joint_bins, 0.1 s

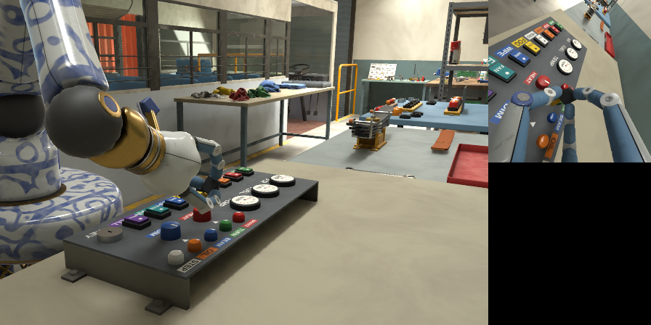R joints 23 37 -4 100 55 86 -60, 499 12 133, 2 88 -48, 99 4 12, 22, tips 0 -22 146, 13 7 145, -18 10 146. Torso joints 495. Base. Camera 846 -513 322, -46 85 -24, 88 48 1

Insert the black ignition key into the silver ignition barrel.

141 135 131 130 126 142 104 11 128 128 128 128 128 128 128 128 128 128 128 128 128
